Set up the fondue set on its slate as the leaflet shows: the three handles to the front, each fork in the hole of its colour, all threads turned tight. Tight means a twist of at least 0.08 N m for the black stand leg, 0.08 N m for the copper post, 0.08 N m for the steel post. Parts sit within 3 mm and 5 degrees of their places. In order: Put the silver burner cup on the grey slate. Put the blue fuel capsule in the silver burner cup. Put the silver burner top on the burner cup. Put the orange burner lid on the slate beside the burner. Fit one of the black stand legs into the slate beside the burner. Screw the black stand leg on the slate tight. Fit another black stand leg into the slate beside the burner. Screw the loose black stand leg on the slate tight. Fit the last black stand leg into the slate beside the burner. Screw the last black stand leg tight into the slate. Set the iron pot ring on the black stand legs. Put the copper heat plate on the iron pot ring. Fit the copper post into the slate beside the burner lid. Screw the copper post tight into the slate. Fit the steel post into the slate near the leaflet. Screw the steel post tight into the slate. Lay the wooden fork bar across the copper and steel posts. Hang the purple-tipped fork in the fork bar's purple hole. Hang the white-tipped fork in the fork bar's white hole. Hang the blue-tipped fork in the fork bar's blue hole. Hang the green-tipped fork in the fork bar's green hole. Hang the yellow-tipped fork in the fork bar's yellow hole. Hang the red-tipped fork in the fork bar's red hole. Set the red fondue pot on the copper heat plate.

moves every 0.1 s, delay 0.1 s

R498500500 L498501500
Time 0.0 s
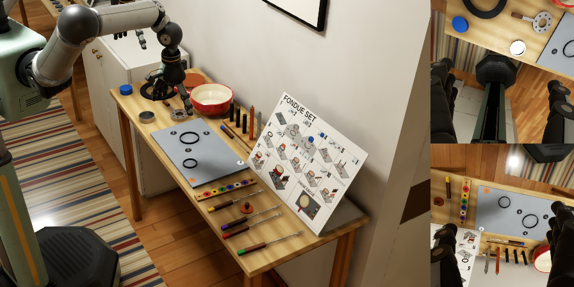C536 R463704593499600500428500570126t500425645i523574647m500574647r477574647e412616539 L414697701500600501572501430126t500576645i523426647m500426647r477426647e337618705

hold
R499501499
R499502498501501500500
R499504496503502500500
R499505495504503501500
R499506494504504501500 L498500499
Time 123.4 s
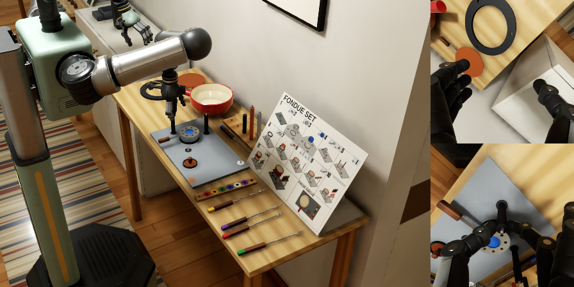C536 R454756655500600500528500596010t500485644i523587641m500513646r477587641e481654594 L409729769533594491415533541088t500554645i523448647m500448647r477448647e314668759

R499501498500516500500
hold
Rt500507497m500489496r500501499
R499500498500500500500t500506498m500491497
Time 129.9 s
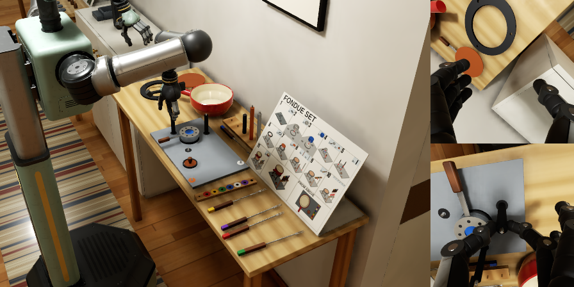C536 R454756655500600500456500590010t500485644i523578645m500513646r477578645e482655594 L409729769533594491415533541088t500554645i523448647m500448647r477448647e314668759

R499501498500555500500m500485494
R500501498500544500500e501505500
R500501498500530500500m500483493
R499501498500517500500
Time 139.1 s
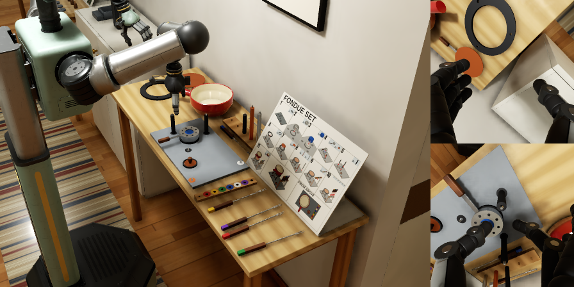C536 R459748655500600499497501600028t500476645i523592637m500522646r477592637e480647590 L409729769533594491415533541088t500554645i523448647m500448647r477448647e314668759

R557496498500457500500i500504497e497491497
R557496498500453500500r500502498e496491501
R557496498500453499500e496492506
R557496498500453499500r500501499e495493512
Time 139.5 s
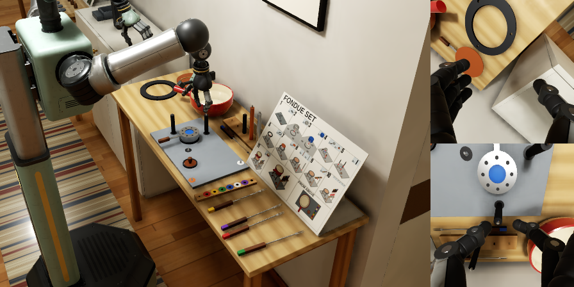C536 R483746655499600499445500583029t500476645i523602630m500522646r477601630e479644587 L409729769532594491415533541088t500554645i523448647m500448647r477448647e314668759

R559496499500451499500e494494518
R557496498500457499500e497503520
R555496498500466499500e501514521
R542503498500478499500e503521518
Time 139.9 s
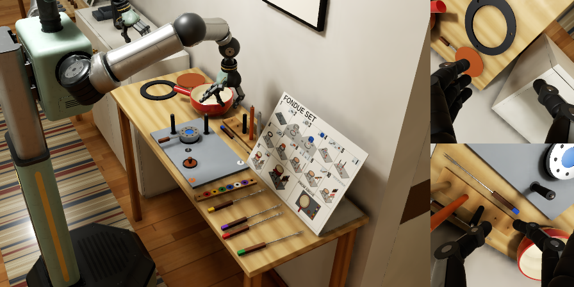C536 R512743655500600499402500521029t500476645i523602629m500522646r477602629e478643593 L409729769533594491415533541088t500554645i523448647m500448647r477448647e314668759

R526510498501490499500e505523514
R511511498
R503506498
hold
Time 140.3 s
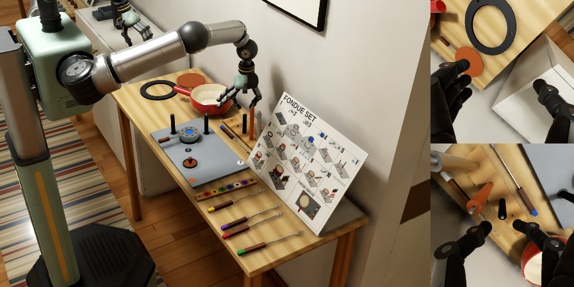C536 R524746655499600500400499502029t500476645i523602629m500522646r477602629e479651598 L409729769532594491415533541088t500554645i523448647m500448647r477448647e314668759

R499500499500500500500
hold
hold
R498509499
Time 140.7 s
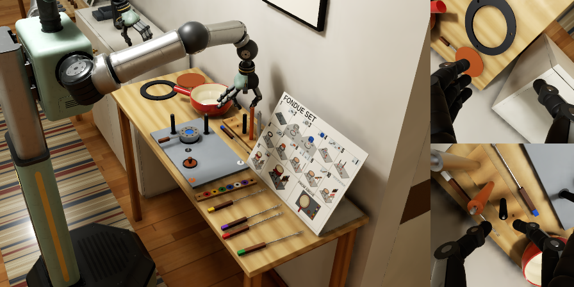C536 R525746655500600500400500501029t500476645i523602629m500522646r477602629e479651598 L409729769533594491415533541088t500554645i523448647m500448647r477448647e314668759

R497520501500499500500e503516507
R497526502e504522507
R499524500500500500500
R500517499
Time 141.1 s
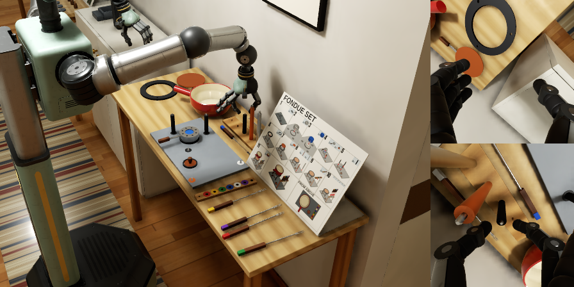C536 R524751656500600500400500501029t500476645i523602629m500522646r477602629e480657599 L409729769533594491415533541088t500554645i523448647m500448647r477448647e314668759

hold
R499501498
hold
hold
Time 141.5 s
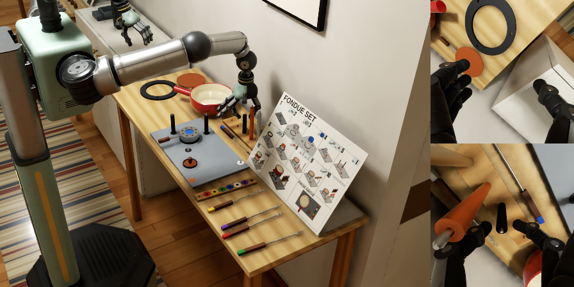C536 R524757656500600500400500501029t500476645i523602629m500522646r477602629e481659600 L409729769533594491415533541088t500554645i523448647m500448647r477448647e314668759

Rt500504500m500497500
Rt500505500m500495500
hold
Rt500505500m500495500
Rt500505500m500495500
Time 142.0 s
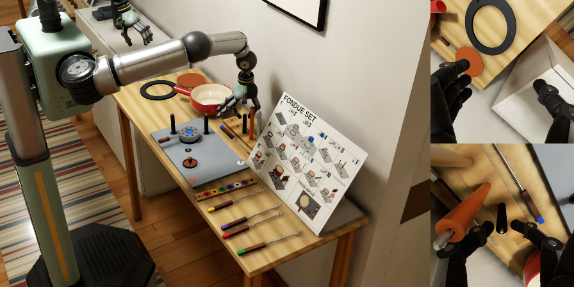C536 R524757656500600500400500501021t500480645i523602629m500519646r477602629e481659600 L409729769533594491415533541088t500554645i523448647m500448647r477448647e314668759

Rt500505500m500495500
Rt500505500m500495500
Rt500501500m500499500
Rt500504498i500499501m500493497r500499501
Rt500508496i500496503m500486494r500497503
